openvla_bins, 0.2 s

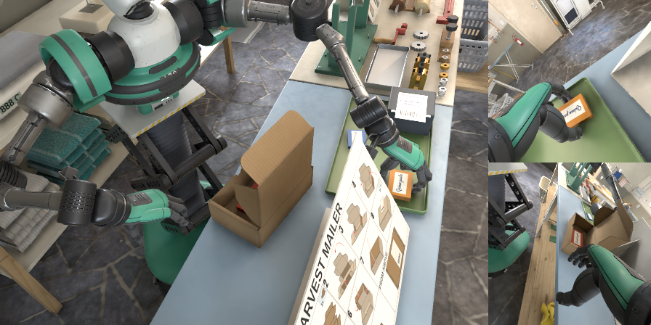R -181 134 806, 8 68 73, 74 -53 41, 70, tips 15 4 124, 21 90 125, 4 89 125, -13 90 122, -28 92 108. L 386 52 959, 9 68 72, -94 -19 30, 60, tips 15 -9 124, 23 -82 125, 7 -85 125, -10 -40 67, -21 -39 60. Base. Camera 784, -9 -68 -73

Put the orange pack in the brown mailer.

128 128 128 128 128 128 187 128 128 128 128 128 128 128 128 128 128 128 128 128 128 128 128 128 128 128 128 128 111 128 126 128 128 130 128 128 129 128 128 128 128 128 128 128 128 128 128
